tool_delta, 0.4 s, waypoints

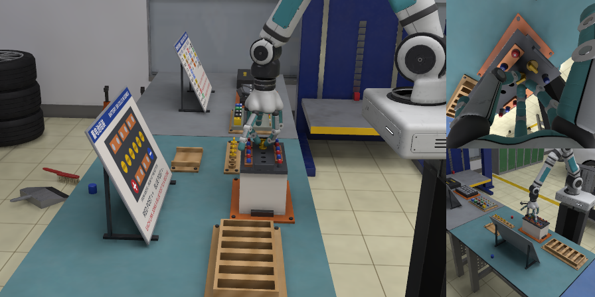R 118 520 1495, 0 100 0, 96 0 -26, 15, tips 0 -13 146, 112 -36 129, 10 14 146, -9 14 145, -109 -36 131. Base. Camera 684, 0 34 94, 100 -1 0

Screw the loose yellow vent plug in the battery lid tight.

R500500490500500429505t500494500i501499499m500500501r499500501l500500501 B500500500
